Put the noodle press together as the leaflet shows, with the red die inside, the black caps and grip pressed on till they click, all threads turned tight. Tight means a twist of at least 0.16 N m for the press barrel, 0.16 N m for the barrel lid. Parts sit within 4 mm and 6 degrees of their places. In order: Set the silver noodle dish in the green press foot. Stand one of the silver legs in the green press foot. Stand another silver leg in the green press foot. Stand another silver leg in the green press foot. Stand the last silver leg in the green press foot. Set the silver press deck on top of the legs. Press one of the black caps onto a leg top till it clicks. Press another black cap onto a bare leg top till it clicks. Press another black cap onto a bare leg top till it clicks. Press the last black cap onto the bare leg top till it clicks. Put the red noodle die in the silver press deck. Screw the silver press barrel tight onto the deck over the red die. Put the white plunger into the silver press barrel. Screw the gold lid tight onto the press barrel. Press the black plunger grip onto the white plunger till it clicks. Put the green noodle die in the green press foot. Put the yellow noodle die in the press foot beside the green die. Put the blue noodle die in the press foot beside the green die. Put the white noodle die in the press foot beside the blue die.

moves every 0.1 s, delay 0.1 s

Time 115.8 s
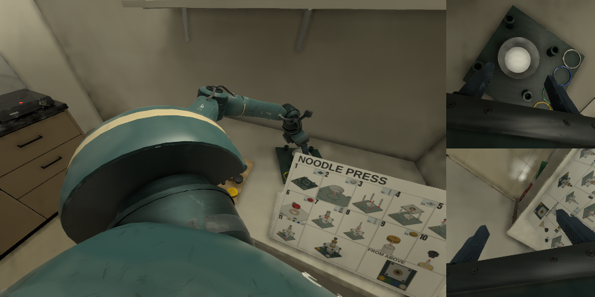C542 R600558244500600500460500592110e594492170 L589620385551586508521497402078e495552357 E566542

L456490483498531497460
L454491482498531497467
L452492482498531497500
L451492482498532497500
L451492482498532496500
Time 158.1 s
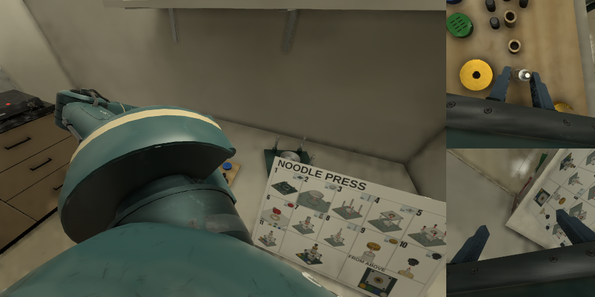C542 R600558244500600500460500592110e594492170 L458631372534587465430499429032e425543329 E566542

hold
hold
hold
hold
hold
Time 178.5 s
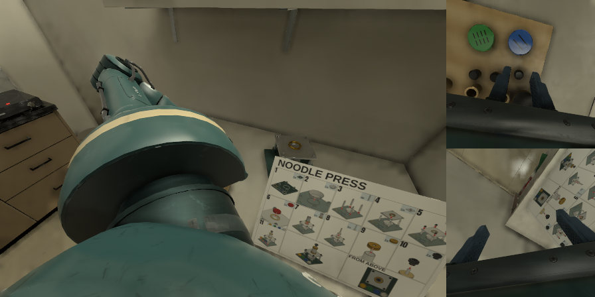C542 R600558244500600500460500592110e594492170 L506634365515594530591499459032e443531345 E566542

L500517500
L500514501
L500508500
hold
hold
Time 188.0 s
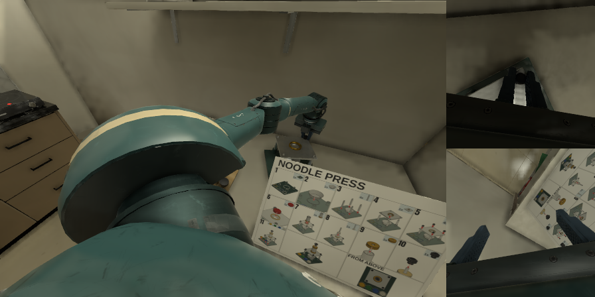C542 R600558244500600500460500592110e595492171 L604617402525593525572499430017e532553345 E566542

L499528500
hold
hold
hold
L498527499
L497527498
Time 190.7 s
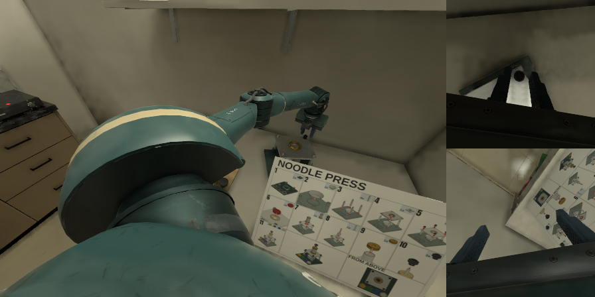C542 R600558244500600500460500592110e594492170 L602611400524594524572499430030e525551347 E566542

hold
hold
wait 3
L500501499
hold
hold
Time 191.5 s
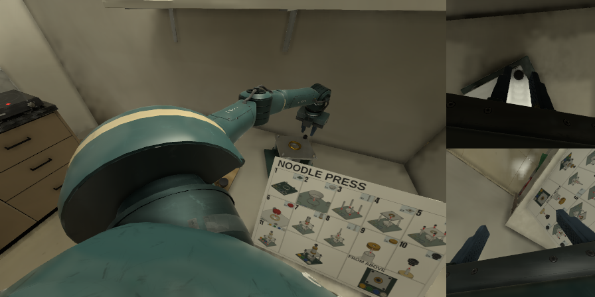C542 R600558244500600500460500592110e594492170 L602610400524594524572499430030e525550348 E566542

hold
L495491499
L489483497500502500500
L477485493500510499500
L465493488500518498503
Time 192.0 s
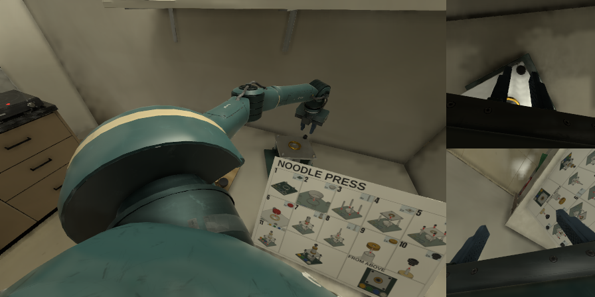C542 R600558244500600500460500592110e594492170 L599605399525594524570499428030e520548350 E566542

L456502486500523497500
L452509483499526497500
L451512482499526497500
L451513482499525497500
L450514483499524497500
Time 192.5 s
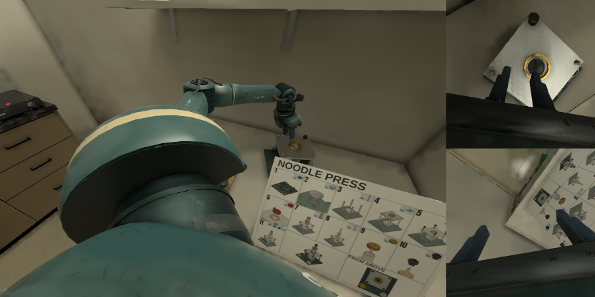C542 R600558244499600500460500592110e594492170 L574608391537592510533496406033e487548358 E566542

L450514483499524497500
L450514482500525498500
L450514482500525498500
L450514482499524497500
L449514483499524497500
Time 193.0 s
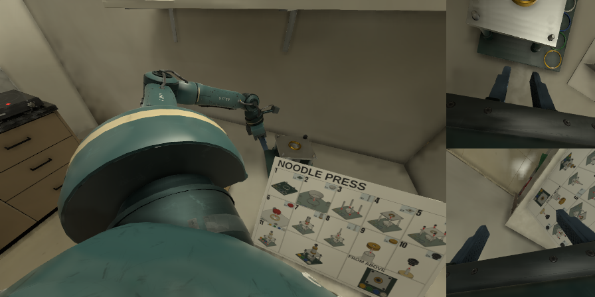C542 R600558244500600500460500592110e594492170 L547615381542590491489495401033e462541355 E566542

L449513483500524498500
L449513483500524498500
L449514482499524497500
L449514482499525497500e484492491
L449514483500526497500e486496492
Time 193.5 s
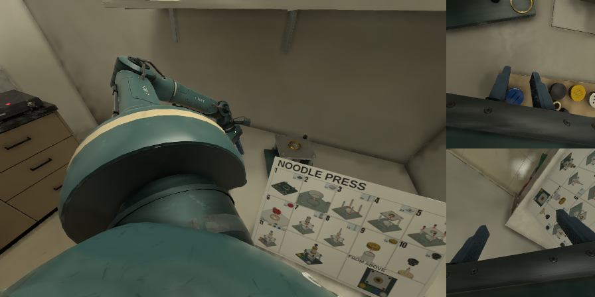C542 R600558244500600500460500592110e594492170 L519623372539588472448496415033e450532350 E566542

L451515484500527497500
L457516486500522498500
L466517489500516499500
L478516493500509500500
L487514496
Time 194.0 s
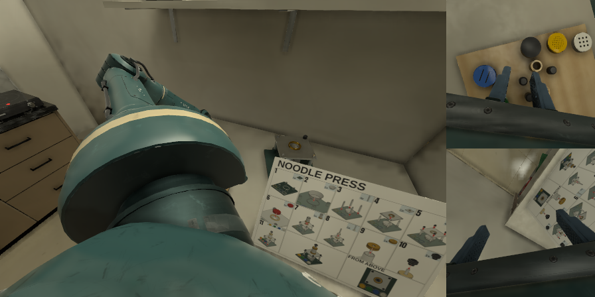C542 R600558244500600500460500592110e594492170 L497631364529586459419499441033e445531347 E566542

L494509499
L499503500500500500500
hold
hold
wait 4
L501508500
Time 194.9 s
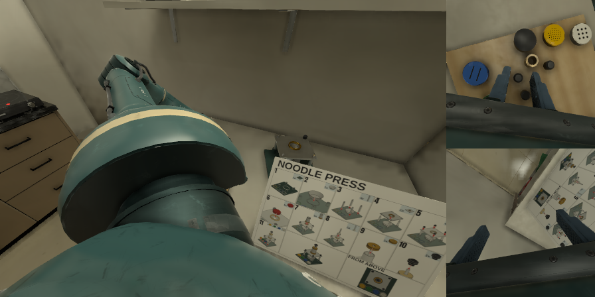C542 R600558244500600500460500592110e594492170 L495634364528586458419499442033e446531347 E566542

L501516500
L500518500
L499515500
L499508500
hold
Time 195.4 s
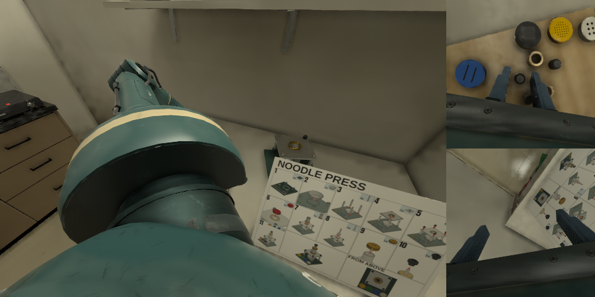C542 R600558244500600500460500592110e594492170 L495641363528586458419498442033e449535350 E566542

L500500500
L500500500500500500467
hold
hold
hold
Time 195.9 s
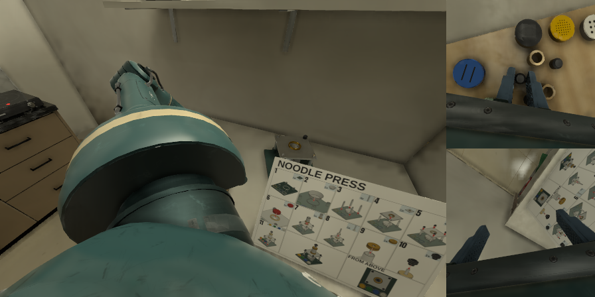C542 R600558244500600500460500592110e594492170 L495641363528586458419499442017e449535350 E566542

hold
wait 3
L501489500
L504477501
L512468505500497500500
L523465511500492500500
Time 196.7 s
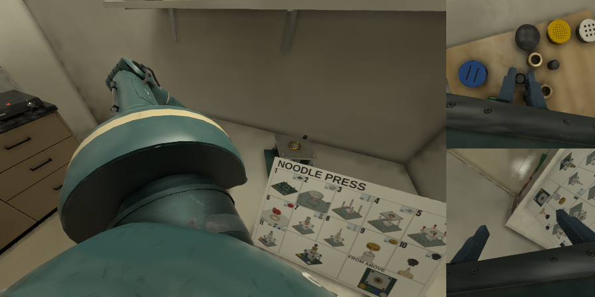C542 R600558244500600500460500592110e594492170 L496636364528586458419499442016e447533348 E566542

L535468517500483500500
L543475520500475500500
L547481522500473500500
L548485524500473499500
L549486525500474499500
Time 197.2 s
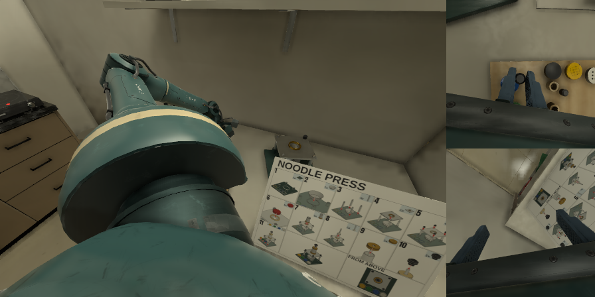C542 R600558244500600500460500592110e594492170 L515621373540587470442498418016e447531348 E566542

L549486525500474500500
L548486525500474500500
L548487525501474500500
L547486525501474500500
L548486525500473499500
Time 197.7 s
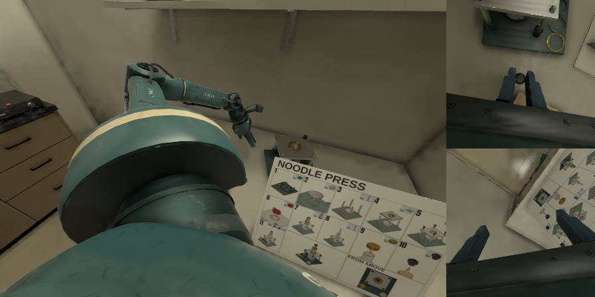C542 R600558244500600500460500592110e594492170 L541614386549587492486499401016e456537353 E566542

L546487525500472499500
L545489524500472500500e536516509
L538493521500475500500e535511507
L530497517500481500500
L519504511500489500500
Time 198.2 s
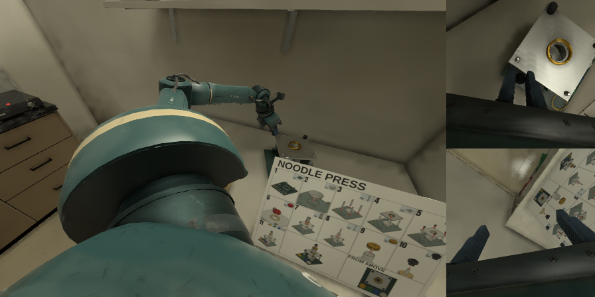C542 R600558244500600500460500592110e594492170 L565608399547587516534499406016e473545358 E566542

L512508506
L506507503
hold
hold
hold
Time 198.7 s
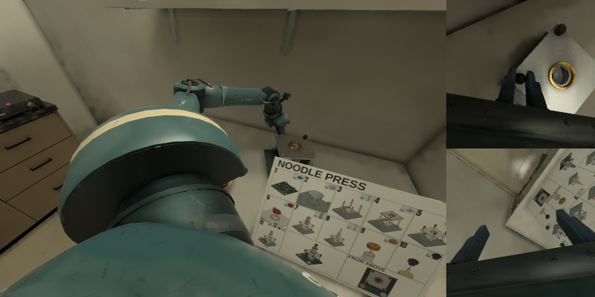C542 R600558244500600500460500592110e594492170 L572610402545587521543499410016e480548358 E566542

hold
hold
L499500500
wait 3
L500501500
L500503500
L500506500
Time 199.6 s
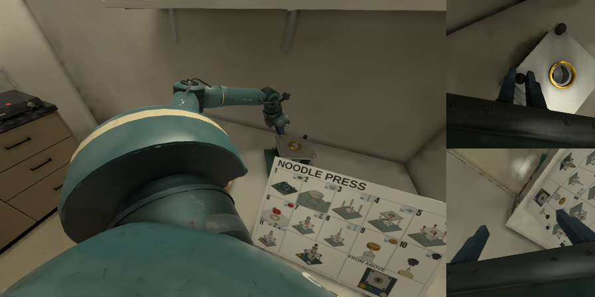C542 R600558244500600500460500592110e594492170 L571610402545587521543499410016e480548358 E566542

L500506500
L500506500
L500506500
L500506500
L500506500
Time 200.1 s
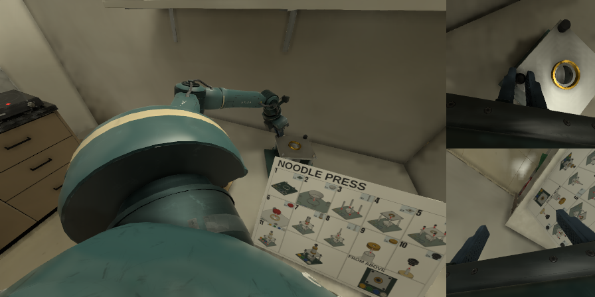C542 R600558244500600500460500592110e594492170 L571613402546587521543499410016e480549358 E566542

L500506500
L499506500
L498508499
L498510499
L498513499
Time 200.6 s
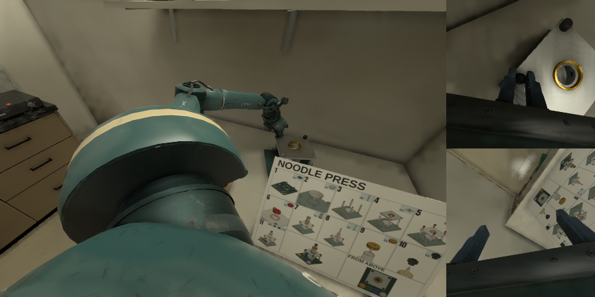C542 R600558244500600500460500592110e595492170 L571615403546586521543499410016e481549358 E566542

L498515499
L497517499
L497519498
L496521498
L496524498
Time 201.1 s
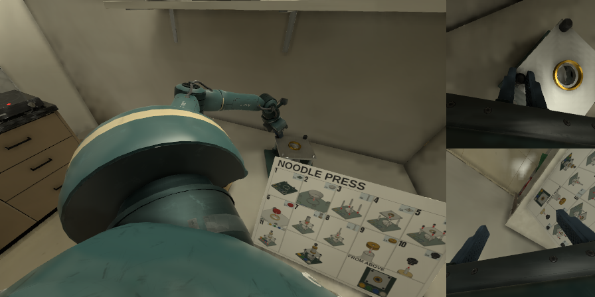C542 R600558244500600500460500592110e595492171 L572615403548585522543499410017e480550359 E566542

L496525498
L496525497
L495526497
L501503502499500500500
L501503502499500501500
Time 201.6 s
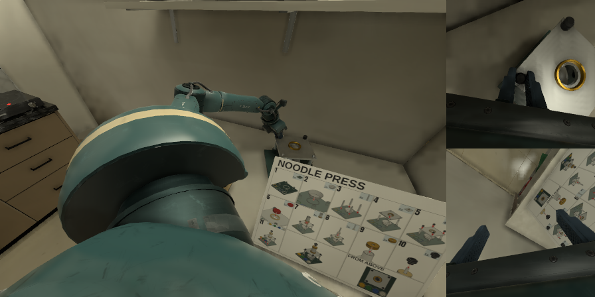C542 R600558244500600500460500592110e595492171 L571616403549584523543500410016e480550359 E566542

hold
hold
hold
L500503501
L500501501500500500500
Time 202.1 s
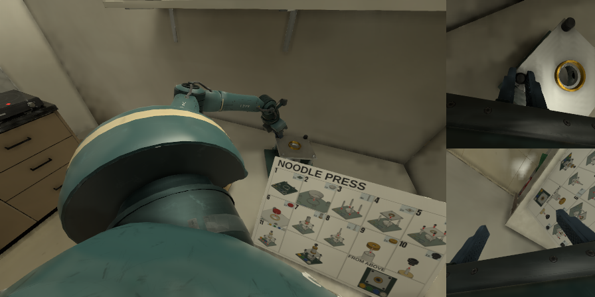C542 R600558244500600500460500592110e594492170 L571616403548584523543499410016e480550358 E566542

hold
hold
hold
L500500500
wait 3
L500500501500500500514
hold
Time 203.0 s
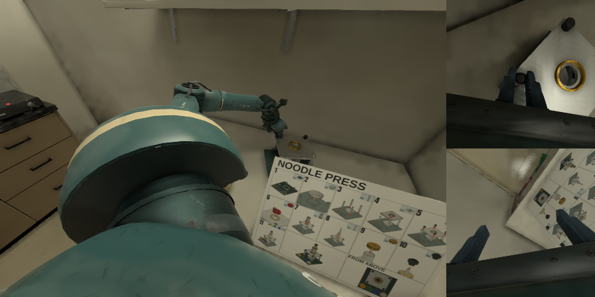C542 R600558244500600500460500592110e594492170 L571616403548584523543499410016e480550358 E566542

hold
hold
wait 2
L500491499
L496481498
L480479493499497501500
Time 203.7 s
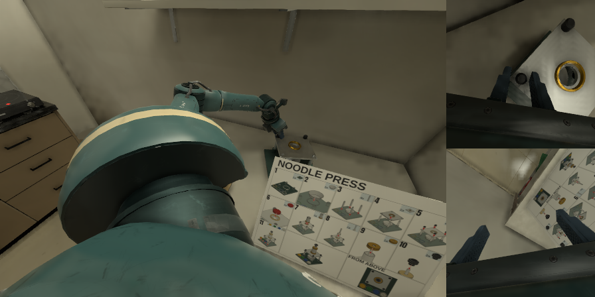C542 R600558244500600500460500592110e594492170 L571615403548585523543499410030e479549358 E566542

L464485486498494502500
L454496482498492503500
L450508480497491503500
L449515479497491503500
L450516480497491503500
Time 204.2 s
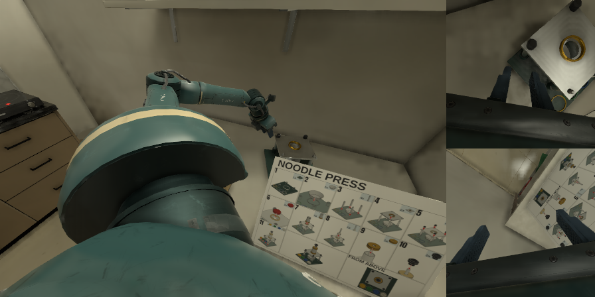C542 R600558244500600500460500592110e594492170 L553610396543587525553499415030e462541355 E566542

L450516480497491503500
L450516480497491503500
L450516479497491503500e474482484
L450516479497492503500
L450516480497492503500
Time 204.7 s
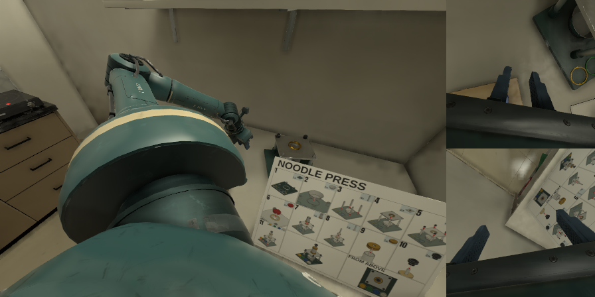C542 R600558244500600500460500592110e594492170 L525618384533590528567498426030e446529347 E566542

R500500500 L449516480497491503500
L450517480497490503500
L451517480497491503500
L457518482497492503500
L464519485498493503500
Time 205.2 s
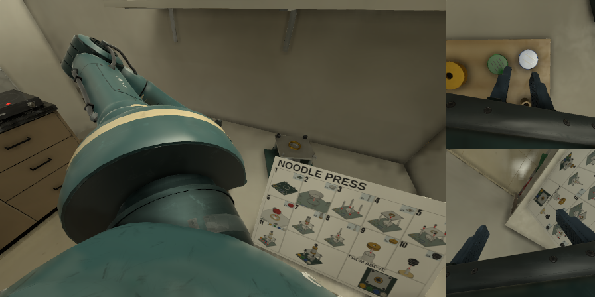C542 R600558244500600500460500592110e594492170 L498626373524593528579498438030e437521339 E566542

L476518491
L487515495499499501500
L495509498
hold
hold
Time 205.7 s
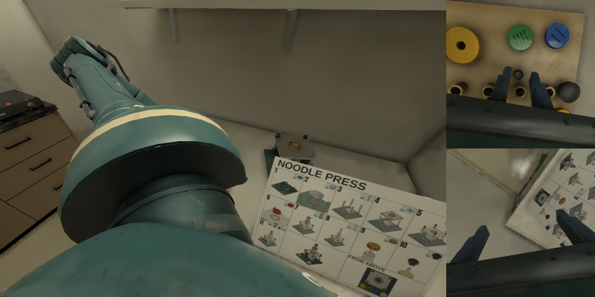C542 R600558244500600500460500592110e594492170 L487634369520594527582499443030e434522337 E566542

hold
L500508500
L500516500
L501517501
L501513501
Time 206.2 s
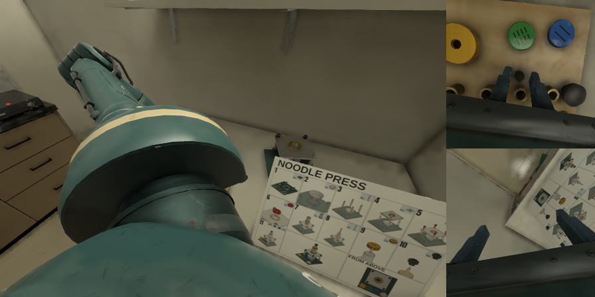C542 R600558244500600500460500592110e594492170 L486639369520594527582499443030e435524339 E566542

L500507500
hold
L500501500
L500500500500500500469
L500500500
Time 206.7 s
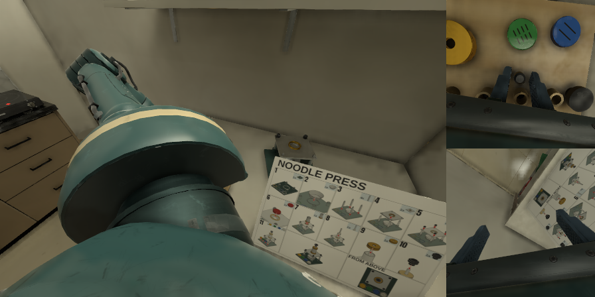C542 R600558244500600500460500592110e594492170 L487642369520594527582499443030e436527340 E566542

hold
hold
hold
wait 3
L501489500
L503477500
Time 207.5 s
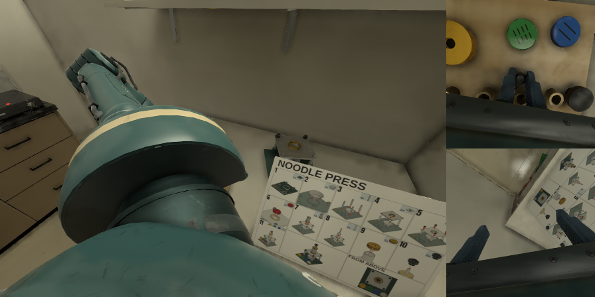C542 R600558244500600500460500592110e594492170 L487642369520594527582499443016e436527340 E566542

L511466500500501500500
L522461500500503500500
L533465500500509500500
L541474500500515500500
L548481500500518500500
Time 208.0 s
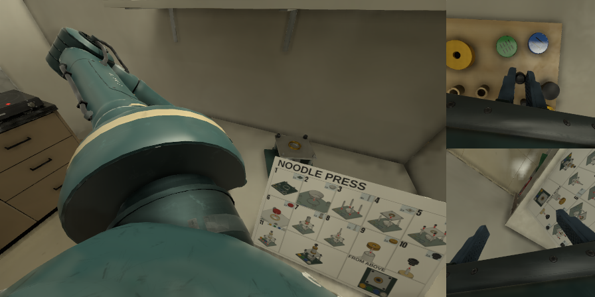C542 R600558244500600500460500592110e594492170 L495625369521594526579499438016e435518337 E566542

L553485500500518500500
L554487500500517500500
L554488500500517499500
L555488500500517499500
L555488500501517500500
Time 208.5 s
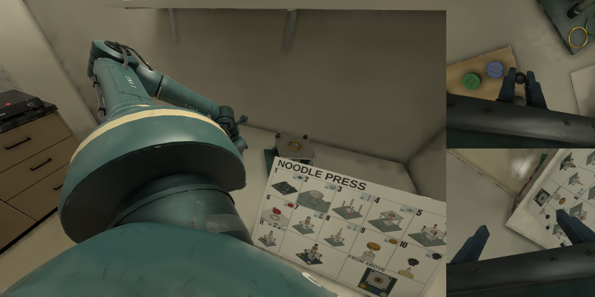C542 R600558244500600500460500592110e594492170 L523616369528594517555499416016e445525346 E566542

L554488499501516500500
L553488500500516500500
L553488500500517500500
L554487500500517499500
L554487499500516499500e544522509
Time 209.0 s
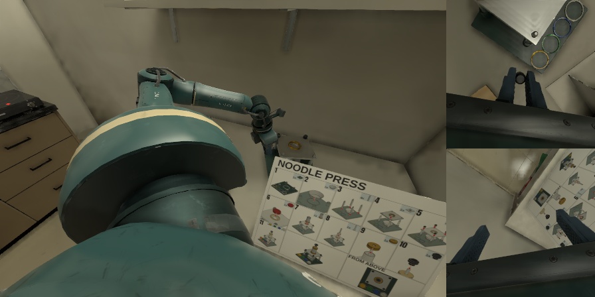C542 R600558244500600500460500592110e594492170 L552610369532594508526499403016e462541355 E566542

L554488499500516500500e550516507
L554488500501517500500e552516503
L552489500501517500500e553515499
L548493499500517500500e551509496
L545498499500517500500
